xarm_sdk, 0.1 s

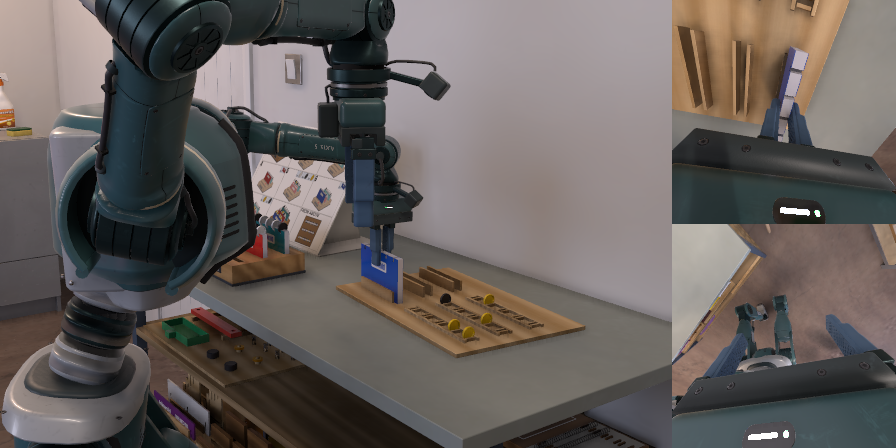R 290 -200 338, 0 0 -100, 0 -100 0, 110. L 397 480 82, -1 1 -100, -91 -41 0, 13. Base. Camera 203 -1163 546, 6 97 -23, 100 -6 0
right.set_servo_cartesian([289.8, -200.1, 338.4, -179.9, -0.1, -0.1])
right.set_gripper_position(850)
left.set_servo_cartesian([396.7, 480.3, 81.5, 179.8, 0.5, -66.0])
left.set_gripper_position(99)
base.move(0.0, 0.0, 0.0)

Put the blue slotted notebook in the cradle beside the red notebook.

left.set_servo_cartesian([396.8, 480.4, 81.6, 179.8, 0.5, -66.0])
left.set_gripper_position(4)
